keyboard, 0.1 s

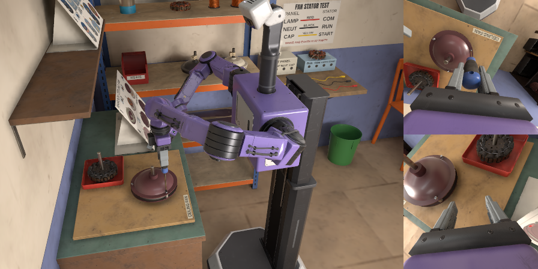R -217 903 1258, -47 71 -52, -74 0 68, 66. L -150 768 1008, -1 100 0, 31 0 -95, 33. Base. Camera 988, -1 55 84, 100 1 0

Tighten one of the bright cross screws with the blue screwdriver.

L> d1 q13 x33
